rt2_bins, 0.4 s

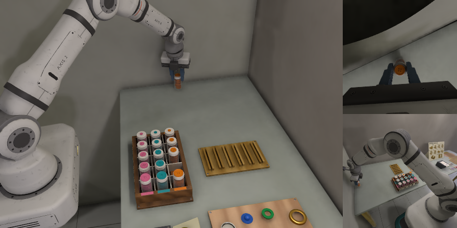R 582 448 47, 9 19 -98, 91 -42 0, 30. Base. Camera 347 -622 704, 14 78 -61, 97 -22 -5

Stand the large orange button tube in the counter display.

0 127 125 154 128 128 128 197 128 128 128
